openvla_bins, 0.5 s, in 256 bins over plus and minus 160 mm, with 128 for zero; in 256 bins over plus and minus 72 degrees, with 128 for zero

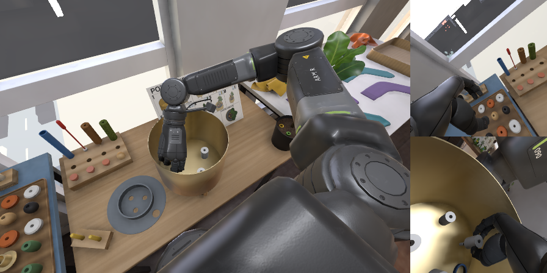R -94 85 543, -24 61 75, 15 79 -60, 19, tips 14 30 124, 24 65 125, 6 64 124, -10 43 56, -22 41 51. L -551 106 355, -1 61 79, 58 65 -49, 46, tips 15 -17 124, 24 -77 126, 7 -77 126, -10 -40 66, -22 -39 59. Base. Head -36 52. Camera 678, 2 -60 -80

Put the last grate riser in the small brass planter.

127 133 135 128 130 126 9 128 128 128 128 128 128 128 128 128 128 128 128 128 128 128 128 128 128 128 128 128 120 128 128 128 128 128 128 128 128 128 128 128 128 128 128 128 128 128 128 128 128
